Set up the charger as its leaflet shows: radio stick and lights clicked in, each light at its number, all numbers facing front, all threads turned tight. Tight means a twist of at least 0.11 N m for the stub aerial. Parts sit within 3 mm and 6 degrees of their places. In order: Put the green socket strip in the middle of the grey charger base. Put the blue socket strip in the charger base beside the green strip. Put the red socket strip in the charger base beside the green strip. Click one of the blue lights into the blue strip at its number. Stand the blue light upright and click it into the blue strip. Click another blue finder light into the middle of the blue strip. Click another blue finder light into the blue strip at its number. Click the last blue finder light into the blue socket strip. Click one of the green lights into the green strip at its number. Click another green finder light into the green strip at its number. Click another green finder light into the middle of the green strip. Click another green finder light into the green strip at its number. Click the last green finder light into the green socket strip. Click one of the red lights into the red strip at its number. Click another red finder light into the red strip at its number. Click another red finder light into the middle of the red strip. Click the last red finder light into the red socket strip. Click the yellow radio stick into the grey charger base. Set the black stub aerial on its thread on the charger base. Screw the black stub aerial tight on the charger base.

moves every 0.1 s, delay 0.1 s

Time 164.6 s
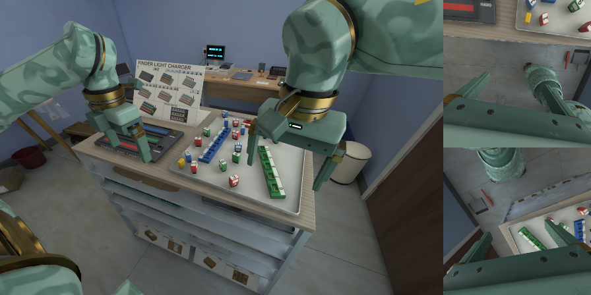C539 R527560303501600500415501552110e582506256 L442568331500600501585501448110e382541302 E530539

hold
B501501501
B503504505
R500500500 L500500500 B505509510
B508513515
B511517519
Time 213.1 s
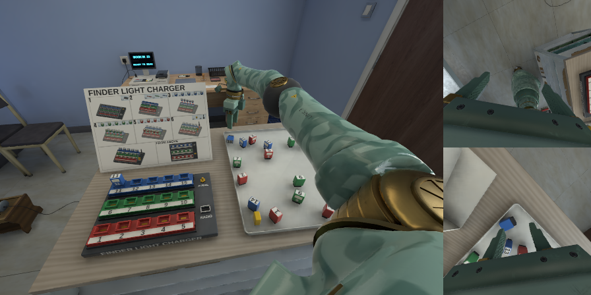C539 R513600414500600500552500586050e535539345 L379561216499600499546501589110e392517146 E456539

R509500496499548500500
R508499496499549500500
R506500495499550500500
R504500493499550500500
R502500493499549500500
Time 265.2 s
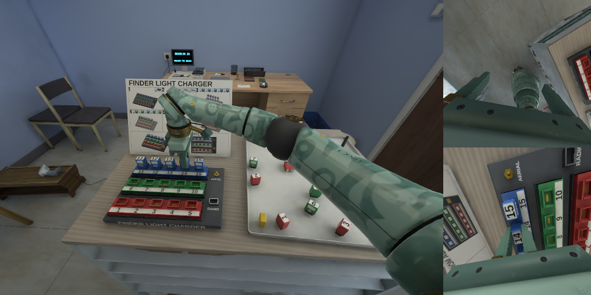C539 R469603353500600499493499400019e534551321 L384561262499600499576501565110e369517192 E479539

hold
hold
hold
R501501500
R501502500501499500518
hold
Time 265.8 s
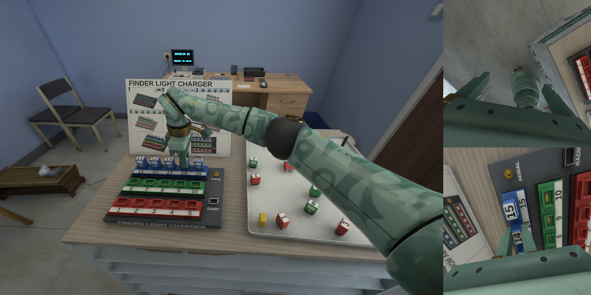C539 R469603353500600500493500400019e534551321 L384561262499600500576501565110e369517192 E479539

R500500500500500500500
hold
R500496500
R501478500500499500500
R504460500500496500500
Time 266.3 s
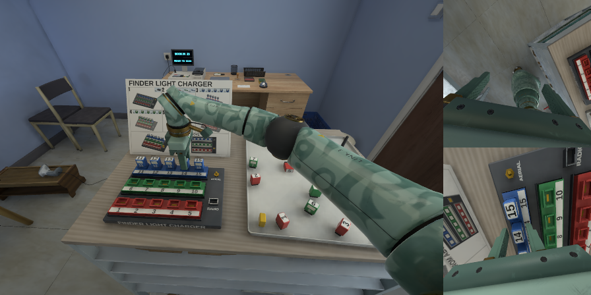C539 R469601354500600500494500400037e534551321 L384561262499600499576501565110e369517192 E479539

R518458502500484500503
R536467506500471500505
R552485511500464500500
R560500513500461500503
R564507514500459500500
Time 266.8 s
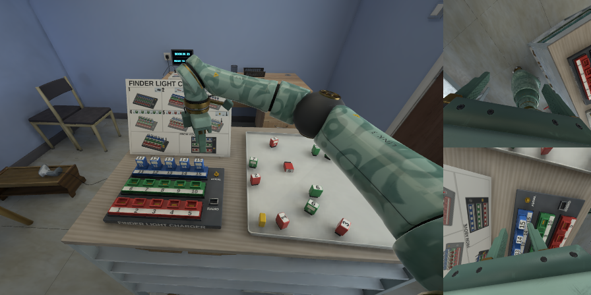C539 R486586357500600501537501407045e548540325 L384561262499600500576501565110e369517192 E479539

R565509514500457500503
R566509513500455499500
R565508513500454499500
R565508514500453499500
R563508514501454500505
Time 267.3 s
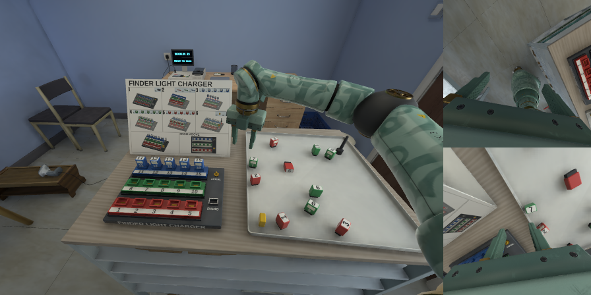C539 R521591365500600500594500466048e577538322 L384561262499600500576501565110e369517192 E479539

R563508514501454500500
R564507514501453500503
R563507514501454499500
R563508513501455499500
R563508514501457500500
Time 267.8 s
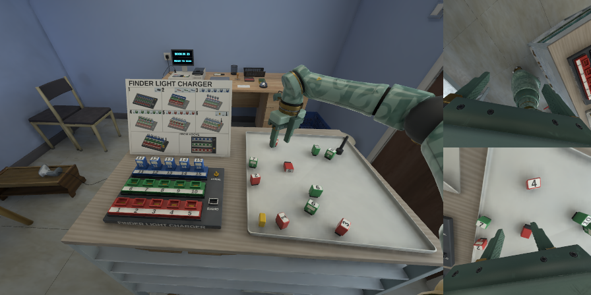C539 R556595372500600500586500550056e597537313 L384561262499600500576501565110e369517192 E479539

R564508514501458500500
R563507514501460499500
R560507513501464499500
R551506511501472499500
R538505508501482499500
